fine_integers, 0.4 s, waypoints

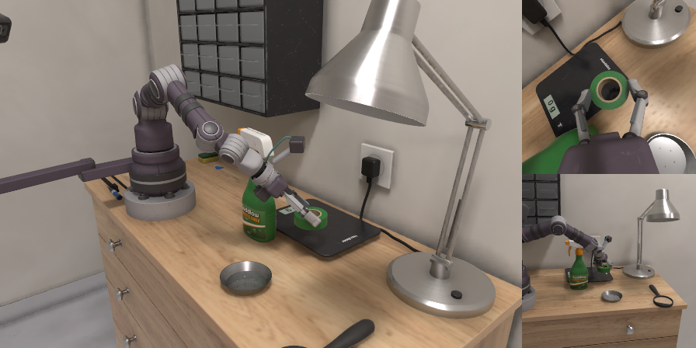R 388 132 810, 31 64 -70, 90 -44 0, 60. Camera 897 -348 1142, -76 55 -34, 59 80 -2
38786,13200,80984,-21778,-13632,-9153,5959

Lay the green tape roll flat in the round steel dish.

39716,4333,79472,-25704,-8212,-10817,5419
